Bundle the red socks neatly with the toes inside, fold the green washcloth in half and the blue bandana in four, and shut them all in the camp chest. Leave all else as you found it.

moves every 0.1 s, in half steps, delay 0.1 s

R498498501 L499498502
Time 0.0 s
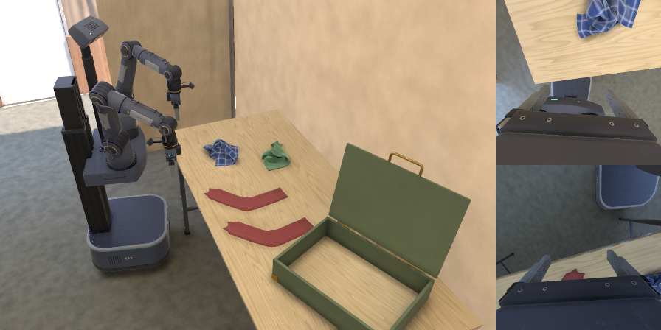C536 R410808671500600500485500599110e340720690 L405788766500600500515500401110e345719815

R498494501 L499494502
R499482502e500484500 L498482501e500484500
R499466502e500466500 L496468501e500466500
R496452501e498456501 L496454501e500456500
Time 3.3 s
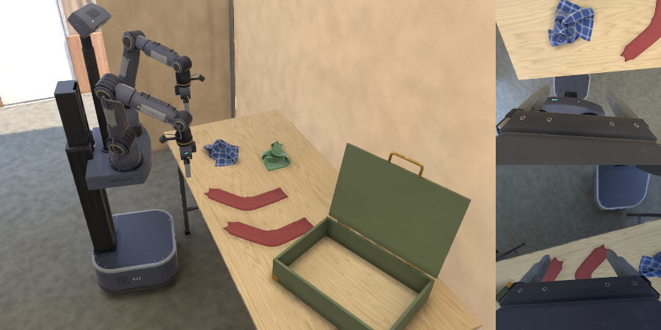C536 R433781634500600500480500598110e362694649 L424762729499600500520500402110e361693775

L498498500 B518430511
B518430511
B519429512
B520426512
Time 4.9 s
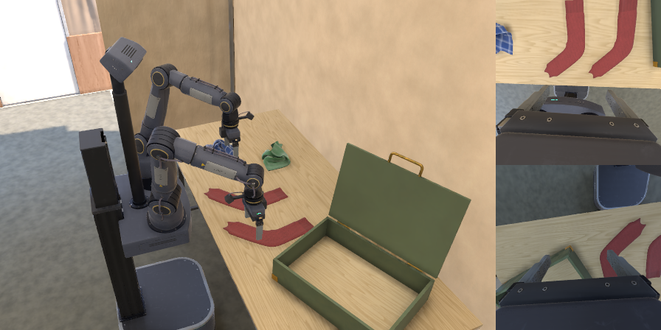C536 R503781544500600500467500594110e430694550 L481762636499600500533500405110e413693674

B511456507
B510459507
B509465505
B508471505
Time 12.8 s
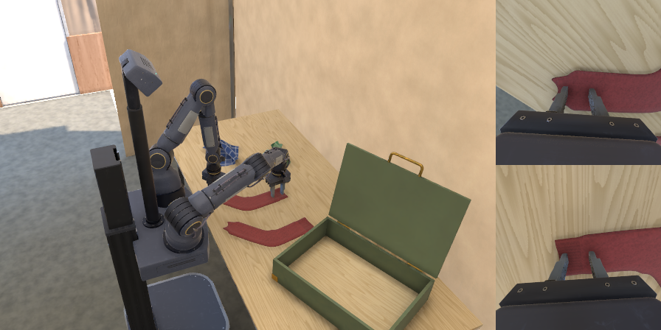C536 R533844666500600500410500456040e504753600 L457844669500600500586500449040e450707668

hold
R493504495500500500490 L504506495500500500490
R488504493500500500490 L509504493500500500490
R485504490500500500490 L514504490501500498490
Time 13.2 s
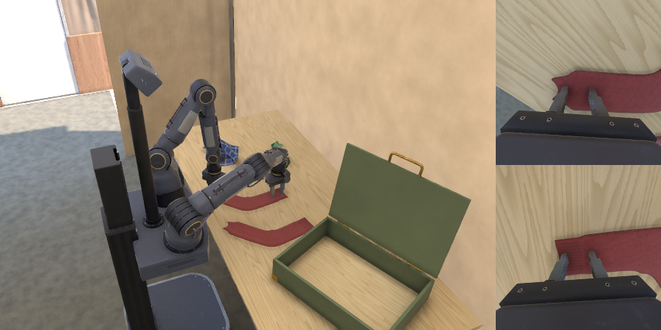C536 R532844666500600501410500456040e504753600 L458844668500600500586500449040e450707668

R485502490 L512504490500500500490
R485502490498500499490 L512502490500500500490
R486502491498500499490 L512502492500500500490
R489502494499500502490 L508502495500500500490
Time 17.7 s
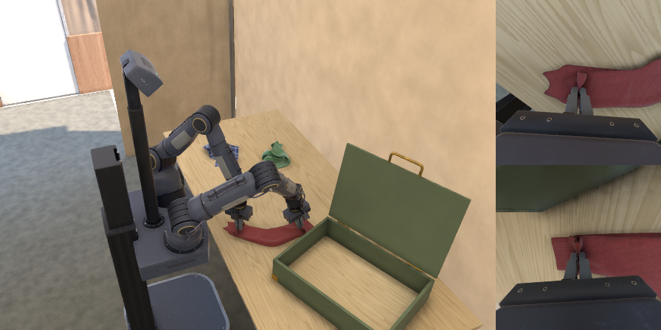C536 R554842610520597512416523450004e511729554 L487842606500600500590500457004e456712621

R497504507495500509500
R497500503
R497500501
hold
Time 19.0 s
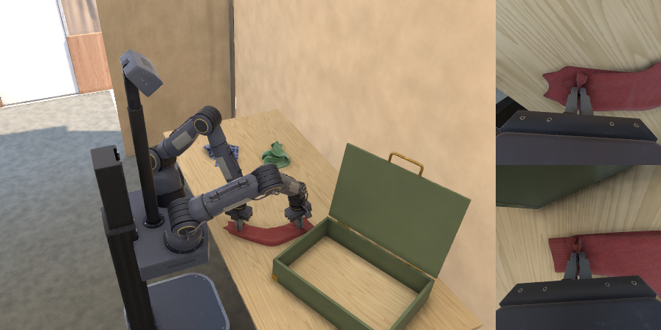C536 R554843610514599509415517450004e513733556 L487843607500600500590500457004e457713621

hold
hold
hold
hold
R499500502499500504510 L496500500500500500510
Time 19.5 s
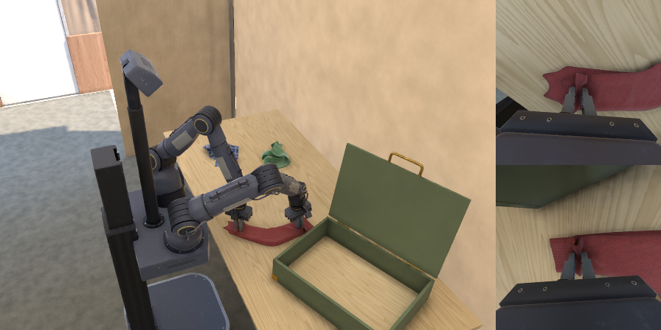C536 R554843611514599509415517450011e513733556 L487843607500600500590500457012e457713621

R505500504495500509500 L490500503
R509502505491500512509 L487500506500500500509
R510502508491500512500 L486498508
R510502508491500512510 L486498508500500500510
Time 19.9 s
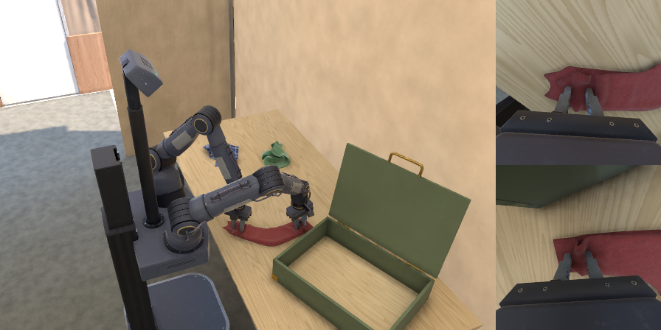C536 R555843611509599506415511449030e514736557 L485843608500600500590500457030e457713622

R510500508493500512500 L485500507
R506498507494500511500 L487498506
R505496504 L492496503
R503486503499500502500 L495488502
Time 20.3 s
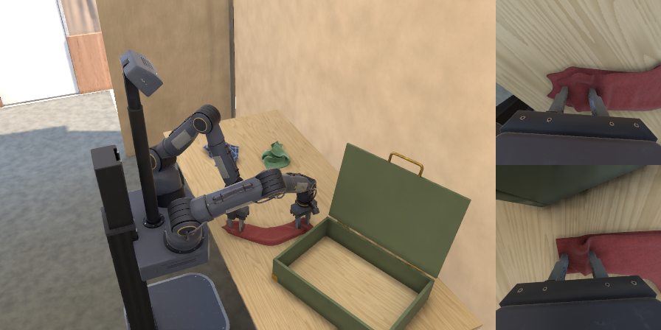C536 R557843613500600501414501449040e516741560 L483843609500600500590500457040e456712622

R501470503 L493472502501500498500
R503462503497500501524 L486464503498500495524
R509464505496500505500 L475466510497500492500
R514474508495500509500 L472476513497500492500
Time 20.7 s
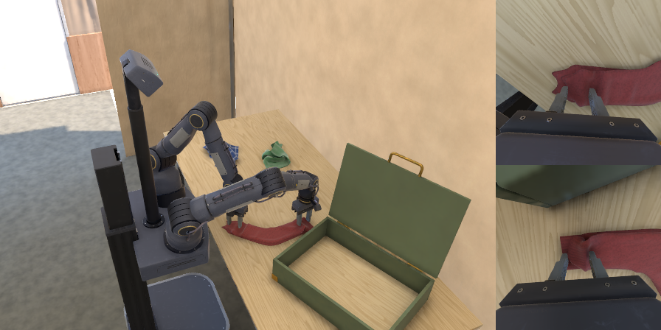C536 R558838613499600500414499449040e516740561 L482838609501600499590499457040e452708623

R512482507495500509500 L472482511497500492500
R507490505 L481490506
L490494503
hold
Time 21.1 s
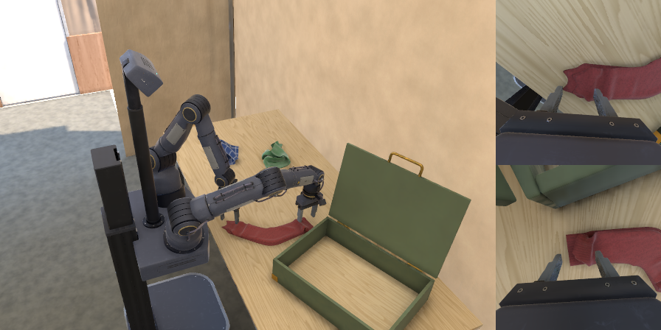C536 R561834614494600496414493449064e516743564 L477834612506600497590493457064e446703626

R498498499
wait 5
R499498502
hold
hold
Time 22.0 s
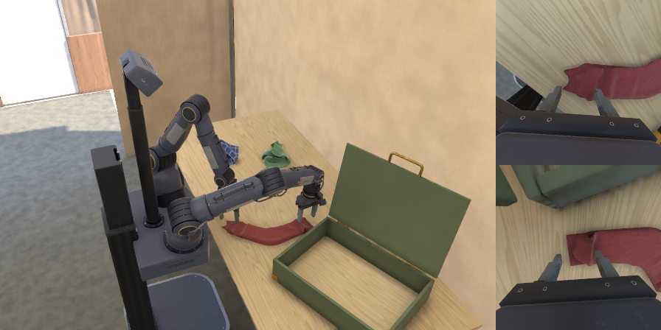C536 R561834614494600497414493449064e516743564 L476834612506600497590493457064e446703626

hold
R492514499500500500508 L498514506500502500508
R488528498 L496528509500504500500
R489534496501498498500 L496534509500504500500
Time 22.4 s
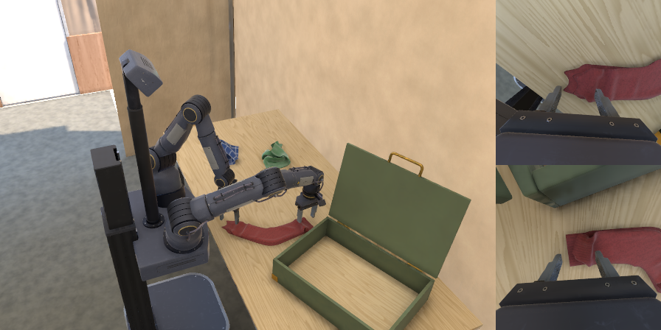C536 R560836614494600497414493449065e516743564 L476836612506600497590493456064e447704626

R491530496 L496530505500504500500
R494526498 L497528503
R496524499500500500488 L499524502500500500488
R494514498499500502500 L503514499500500500500
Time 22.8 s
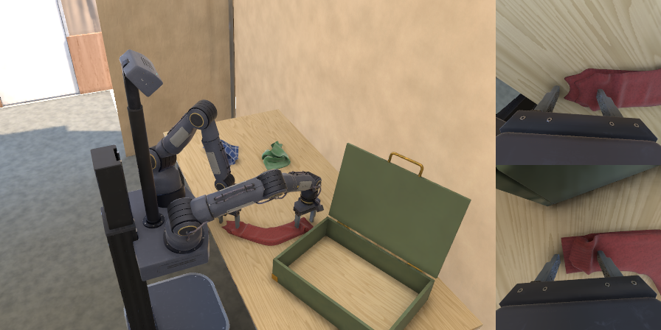C536 R559843614495600497415494448072e517745564 L476843613506600497589494454072e453708624

R491504496499500502476 L506504496499500497476
R487502495499500504500 L508502495498500495500
R488502493497500503473 L511502493496500494465
R489500494497500503500 L514502492498500495500
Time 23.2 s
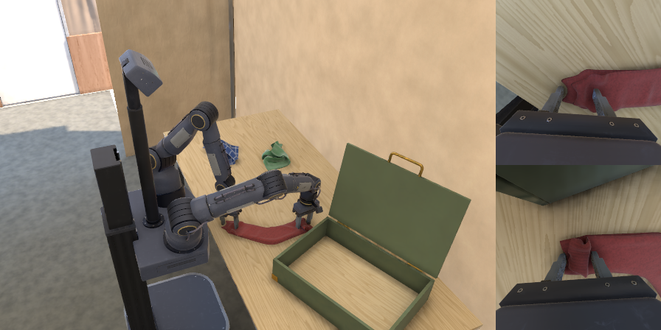C536 R558844613493600496415492448042e517746564 L477844613507600496589492454049e454710624

R489500494499500504490 L513502494498500495482
R488500493499500504490 L508500495498500495500
R491500495497500503490 L506502496497500497490
R489500496497500503490 L508502497499500497490
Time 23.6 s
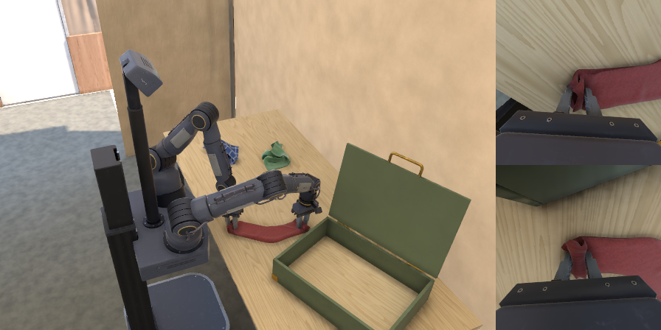C536 R556844612491599495415489448020e517745563 L480844611510599495588489454018e454710624

R491502496499500502491 L505502498499500497493
R489502494499500504492 L506502496500500496493
R491502495497500503495 L506502496499500497500
R493502495497500501495
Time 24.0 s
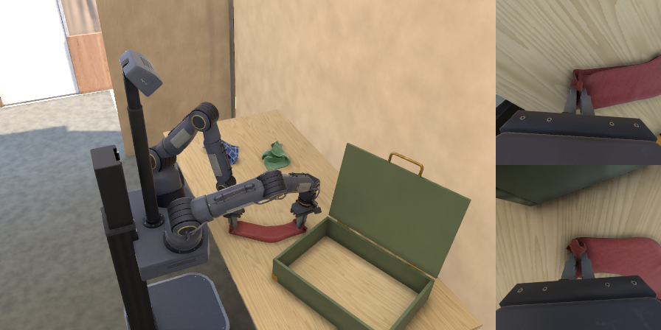C536 R554844611488599493415487448010e517745563 L481844611512599494588487454007e455710623

R494502498500500500495
hold
hold
hold
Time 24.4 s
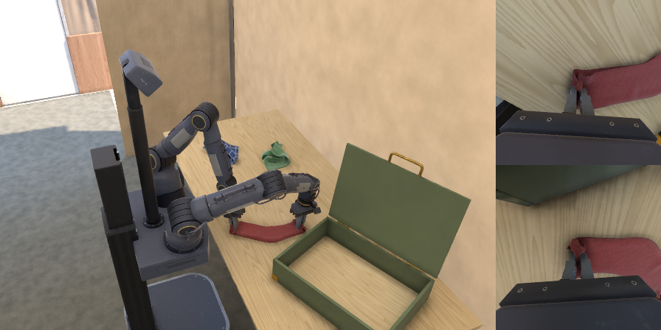C536 R553844611488599493415486448008e517745563 L482844610512599494588486454006e455710623

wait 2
L503484497
L508464495
L519446490500498500500e468470522
L525438486500494500500e466470521
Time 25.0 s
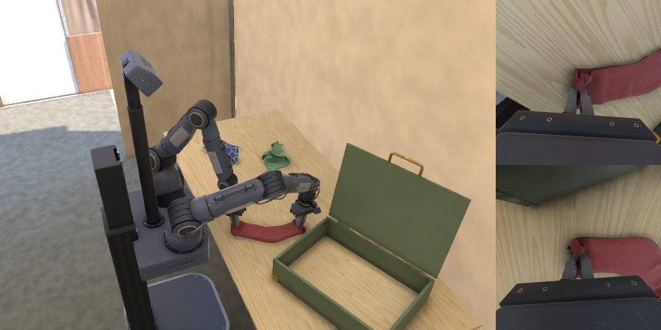C536 R554844611488599493415486448008e517745563 L483839610512599494588486454006e452708624

L538440480502486501500
L548448475503480503500
L556458470505474504500
L562468472503470503500
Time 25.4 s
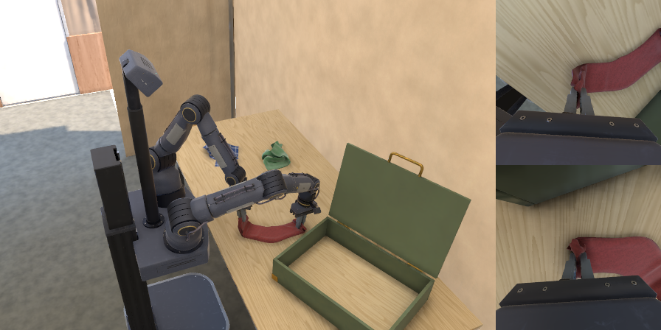C536 R553844611488599493415486448008e517745563 L492827605511599496593488464006e446703626

L567486476501466503500
L570506486501466503500
L566526495499466502500
L560536499497470503500
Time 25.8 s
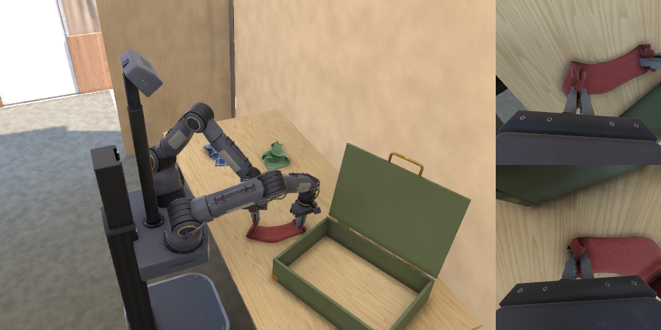C536 R554844611488599493415486448008e517745563 L507826601509600501599491488006e450708619

L546540502497478503500
L533542502499486502500
L521540501499494502500
L513538501499498502512
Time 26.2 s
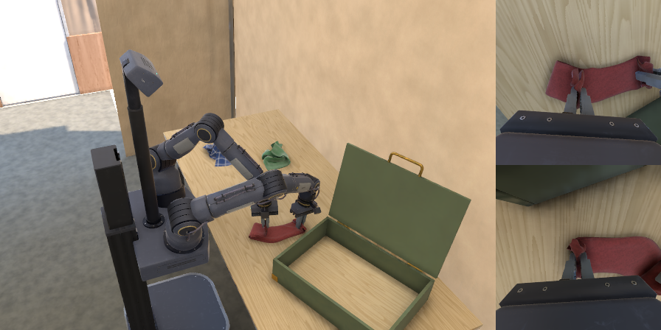C536 R553844611488599493415486448008e517745563 L516835601506600501600494502006e459718616

L506522500499500502500
hold
hold
L497498501499500497509
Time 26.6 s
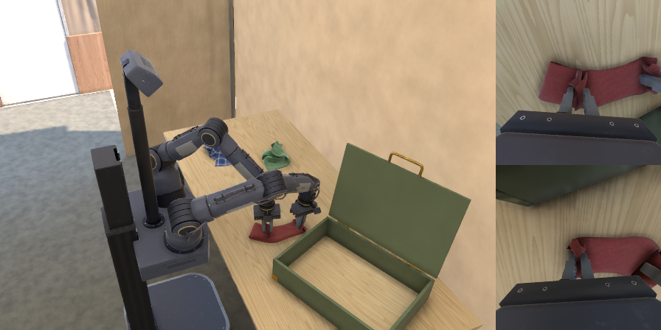C536 R554844611488599493415486448008e517745563 L518839601505600500600495503018e463723615

L506500502501500492500
L513500501501500487508
L517500500500500483500
L516500502500500483509
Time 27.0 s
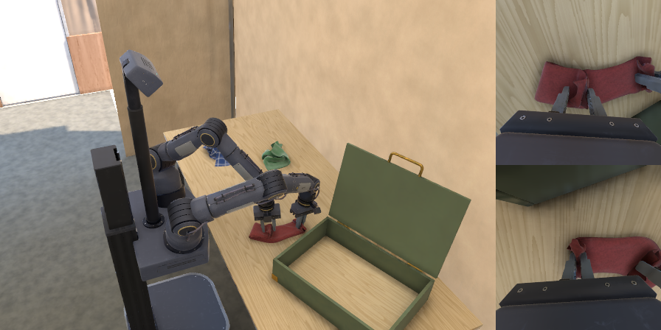C536 R554844611488599493415486448008e517745563 L520839601511599500599489503035e462722614

L516500502501500481500
L515496501500500483500
L506480500500500489500
L497460501500502496500
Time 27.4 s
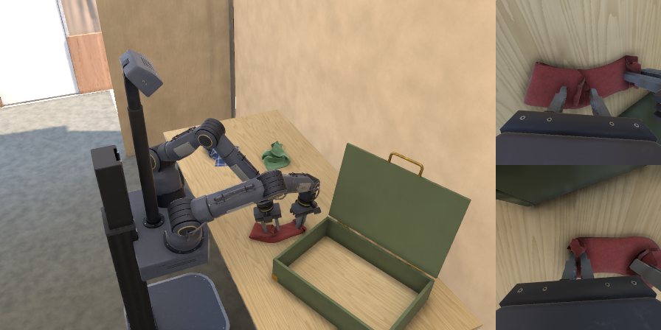C536 R553844611488599493415486448008e517745563 L523839601523597501597477503044e461722612

L484440513502506501500
L477432528502514505500
L469446544505522508500
L464468557507528511500
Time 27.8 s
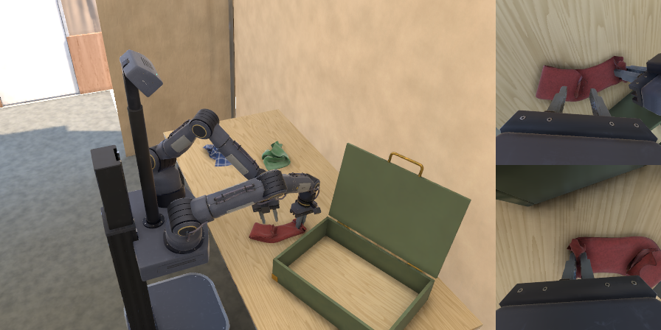C536 R553844611488599493415486448008e517745563 L520826605522598500597478495044e455714616

L462482561507532511500
L464484561505532510500
L463484563504532512500
L461482564504534512500
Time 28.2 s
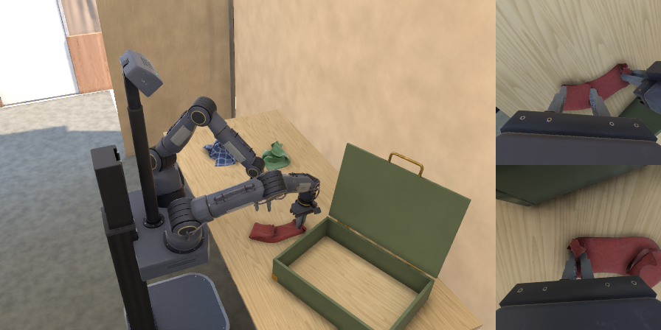C536 R554844611488599493415486448008e517745563 L513823617514599500595486472044e453707628

L461482564504534512500
L461484562504534512500
L464484561502532511500
L465484557500530511500
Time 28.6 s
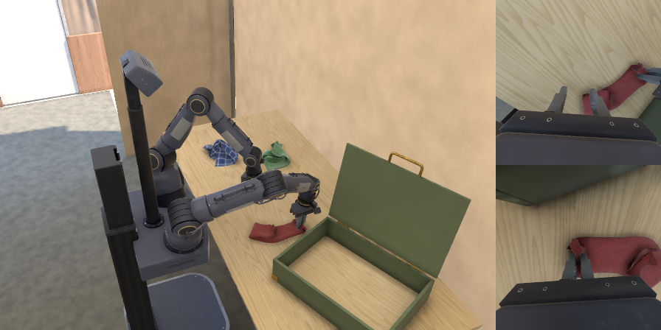C536 R554844611488599493415486448008e517745563 L505819631506600500586495449044e450703641

L472488545501524509500
L479490533502518505500
L487494517
hold
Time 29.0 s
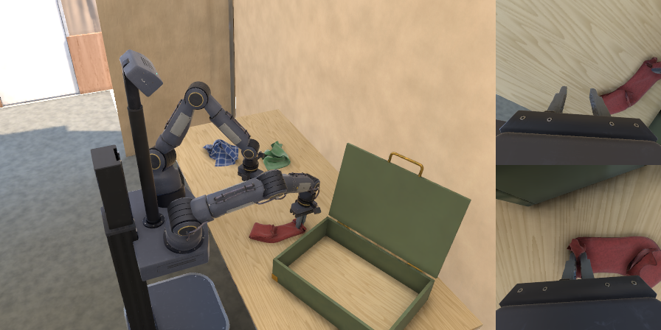C536 R553844611488599493415486448008e517745563 L500817639501600500577499436044e447701650

L498500499499500502500
hold
L500500500500500500500
R498500499 L499498502501500498510
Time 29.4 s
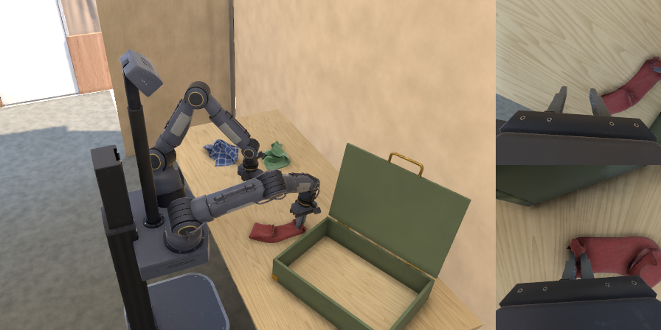C536 R553844611488599493415486448008e517745563 L500817639500600500577500436044e447701651

R495490496 L503496508500506500500
R491478495 L510494514500514500500
R488462493e494478483 L517492523500522500500
R484450492500502500500 L520490531500528500500
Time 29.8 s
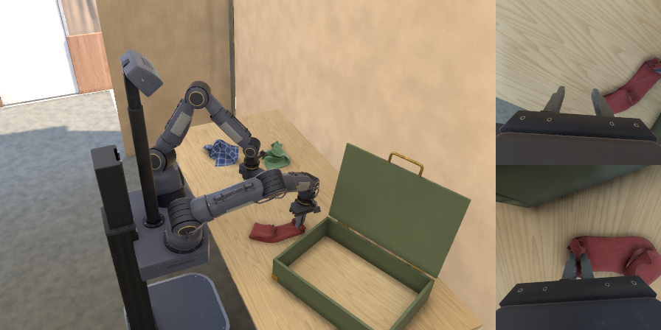C536 R553841610488599493415486448008e517743562 L501816642500600500572500431054e447701652

R477444487501506498500 L524490537500532500500
R466446483501512498500 L526490538500534500510
R454450474503520499500 L524488539500534500500
R446456469505528498500 L526488540501534498500
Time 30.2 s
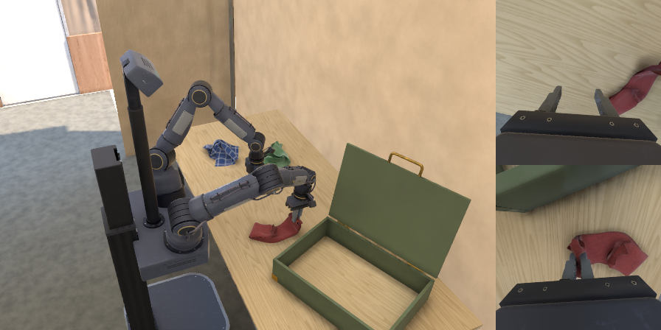C536 R547830607489599494412487454008e513734557 L507814649500600500554500416064e448703658

R442464467505532498500 L526488538501534498500
R440474471503534497500 L526490538500534500510
R441492482501536498500 L526490538500534500500
R439510492499536497500 L526488538500534500500
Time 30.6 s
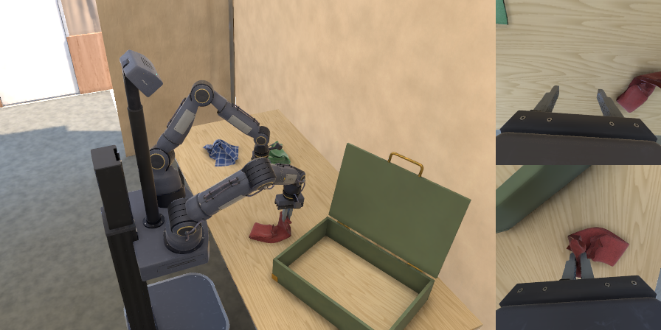C536 R535823600491600500404491475008e505721548 L513812657500600500531500405074e450706664

R441524497497534497500 L526488538500536500500
R444530500497532497500 L526490538500534500505
R454536502499524497500 L524490537501532498500
R466536500499516497500 L521490534501530498500
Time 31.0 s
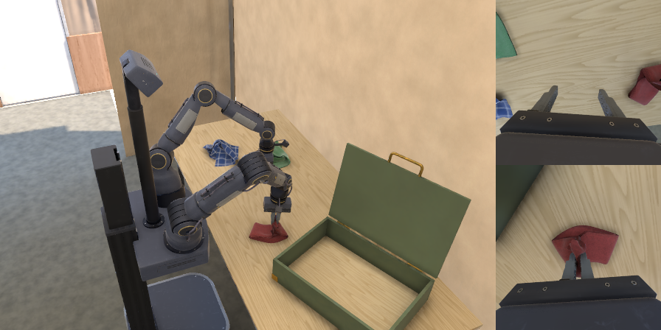C536 R523829600493600500400493499008e501716549 L519810665500600499506499400079e452709669

R479530499500506496500 L518492526500524500500
R487522501500502496516 L513494518500518500500
R494512500 L505496510
hold
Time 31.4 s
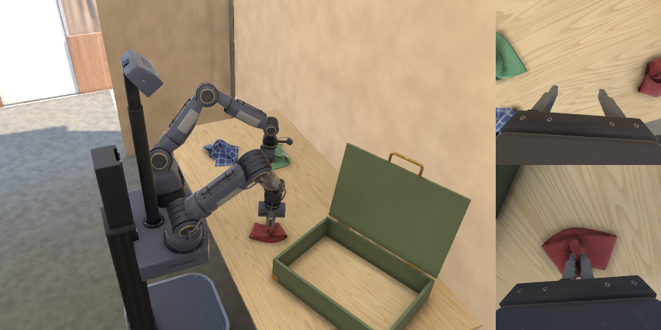C536 R520835600495600500400495503008e501717553 L522809671500600499490499401079e454712673

L498498499
R496498499501500503513
R485498501502500511500
R471496502500500522513
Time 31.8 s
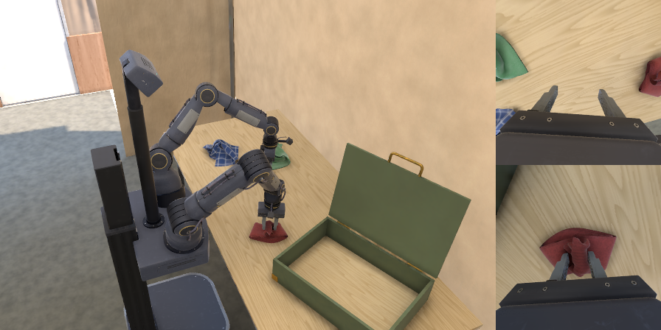C536 R519835600494600500400494504037e502717553 L522808671500600500490500401079e453712673

R465496502501500526500
R461496500501500526500
R457500501
R452504501500500506500
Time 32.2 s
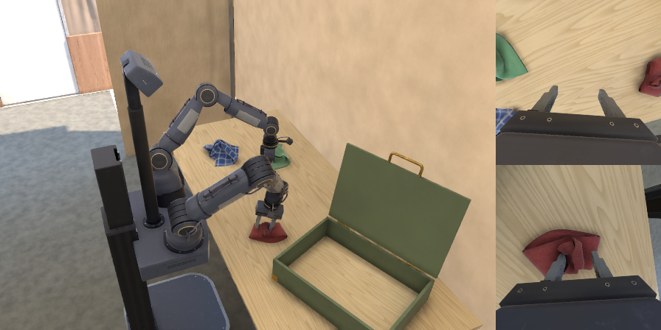C536 R512835600476597501403476504050e505721550 L522808671500600500490500401079e453712673

R444504502
R440504501500500500500
R437502502
R441496503
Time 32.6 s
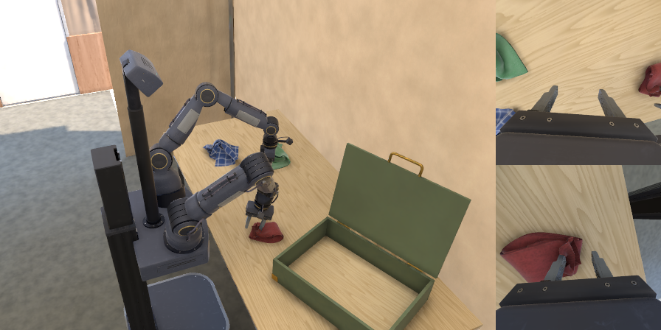C536 R501836601475597501403475503050e503719551 L522808671500600500490500401079e453712673

R456464503
R478432507500500500540 L499498502500502500527
R510420523501498498540 L505496508500510500500
R540428547500498494540 L512494519500518500500
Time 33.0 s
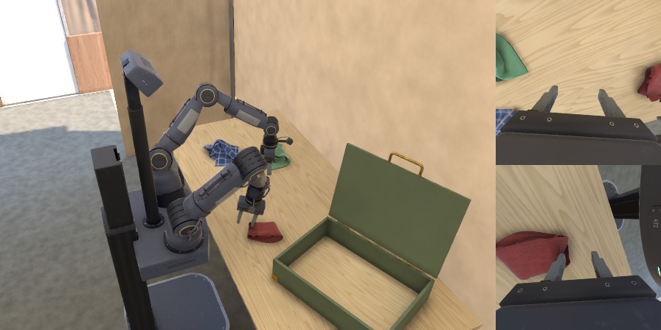C536 R494827602476597501403476503050e497713550 L523808671500600500489500401079e454712673

R567448566501498492540e509506521 L519492529500524500500
R578466572501496492540 L522490532500528500500
R581474573501496492533 L523490530500530500500
R582474576500496489500 L520490531501530498500
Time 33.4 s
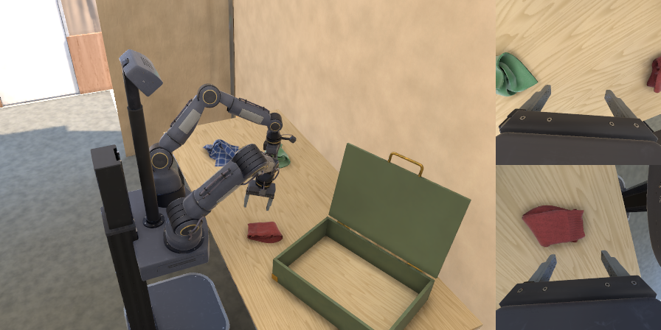C536 R508817615481598501402481501090e497712553 L527807677499600499471499404106e455714676

R582472576500498489500 L520490531501528498500
R581472575500498489500 L520490531500528500500
R581474575500496489500 L522490532502528501500
R581474575500496489500 L522490532500530500500
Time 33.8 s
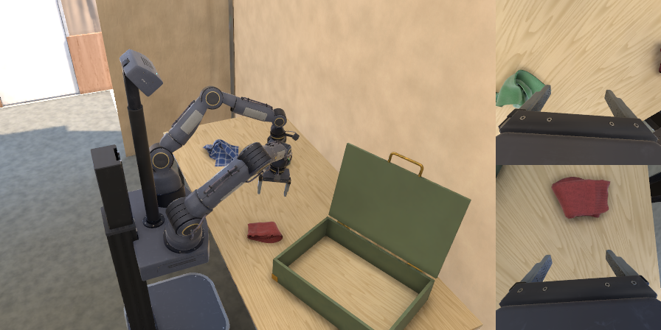C536 R525811631488599500401488499106e502718565 L532805684500600499451499413106e458718679

R582472576502496490500 L523490530500530500500
R579472573502498490500 L520490531501528498500
R576474569502498490500 L520490527501526498500
R568478562500498489500 L518492526500524500500
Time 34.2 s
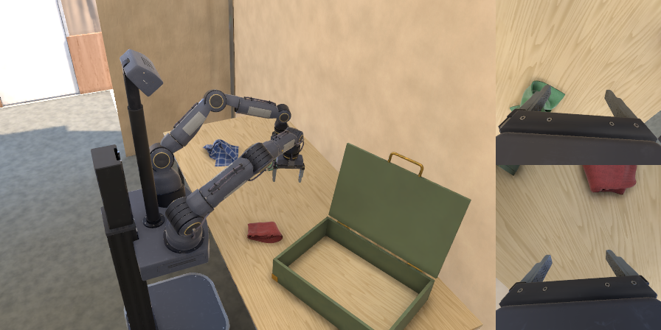C536 R542805648494600500400494497106e504729580 L537803690500600500434500425106e461723681

R559482552499498491500 L515492523502520501500
R548484544500498494500 L511492517500516500500
R529488526502498494500 L507494509501510498500
R513494511
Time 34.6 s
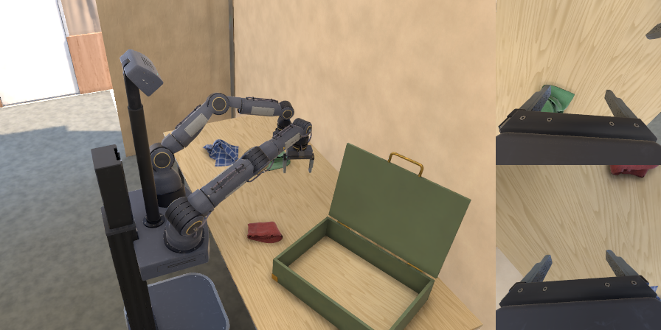C536 R554802658499600500400499495106e503744598 L540802695500600499424499435106e463728682

hold
L497498497500500500500
hold
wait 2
R496498494 L500498496
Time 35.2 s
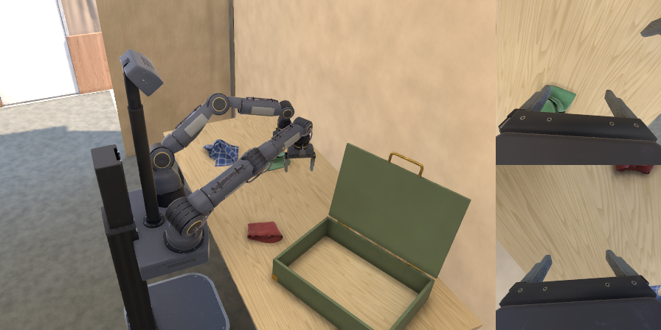C536 R555802659500600500400500494106e502748601 L540802695500600500423500436106e464728683

R497498492
hold
hold
hold
